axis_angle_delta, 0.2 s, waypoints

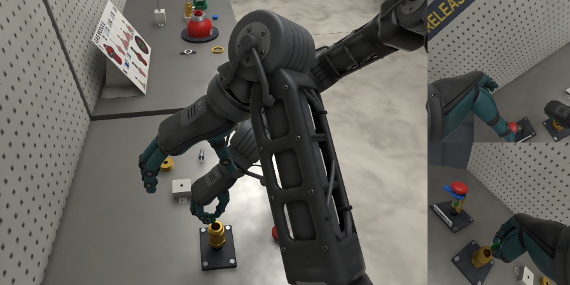R 484 -126 1007, 0 0 -100, 97 25 0, 9, tips 15 34 124, 24 60 125, 6 57 125, -10 42 56. L 509 -12 1300, 0 0 -100, -100 0 0, 96, tips 15 12 123, 21 -106 124, 4 -106 125, -13 -107 122. Base. Camera 486 322 1669, -3 -73 -69, -100 8 -5

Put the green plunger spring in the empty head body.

right position: 0.0 0.0 0.0; rotation: 0.95 0.09 -0.29 0.1; gripper: 0.0; thumb: 0.1 1.3 -0.4; index: -0.2 -0.8 -0.3; middle: 0.0 -0.7 -0.3; ring: 0.0 0.0 0.0
left position: 0.0 0.0 0.0
